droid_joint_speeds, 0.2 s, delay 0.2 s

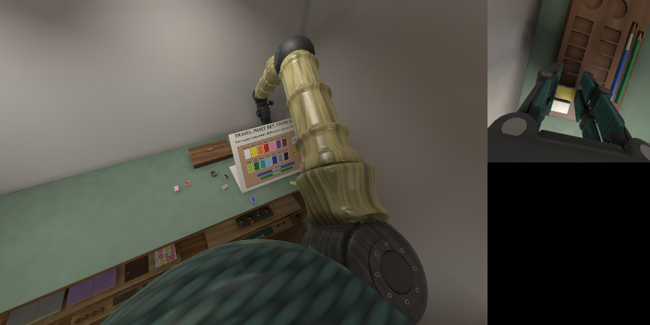R joints 113 29 -6 62 -31 -46 92, 836 -709 58, -5 -30 -95, -99 17 0, 29. Torso joints 659. Base. Head -33 48. Camera 116 -45 726, 56 -37 -74, -55 -83 0

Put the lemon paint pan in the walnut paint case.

[-0.04, -0.01, 0.01, -0.02, 0.01, 0.01, 0.00, 0.80, 0.000, 0.000, 0.000, 0.00, 0.00, 0.00]
